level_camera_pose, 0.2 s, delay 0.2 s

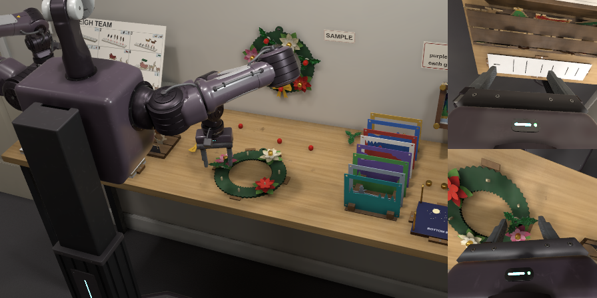R -149 1181 1491, 0 100 1, -100 0 6, 67. L -699 1033 1758, 0 100 0, 92 0 -39, 110. Base. Camera 1242, -7 60 80, 99 11 0
R463795623500600501400500506067 L325758690500600500592500461110 B500500500

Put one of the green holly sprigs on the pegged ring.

R461799611500600500403500475067
